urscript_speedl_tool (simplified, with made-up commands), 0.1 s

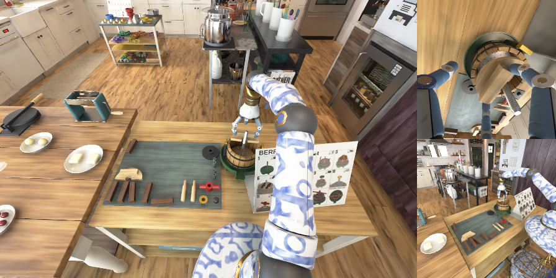R 183 608 618, -2 99 -11, -16 -11 -98, 101, tips 0 -65 147, 47 26 147, -49 27 146. Base. Camera 795, 0 74 68, 100 0 0

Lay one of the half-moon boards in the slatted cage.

speedl(in_tool([-0.001, -0.011, 0.027, 0.00, 0.00, 0.00]), a=5)
rq_move(102)
set_thumb([0.000, 0.000, 0.000])
set_index([0.000, 0.000, 0.000])
set_middle([0.000, 0.000, 0.000])
set_base([0.000, 0.000, 0.00])
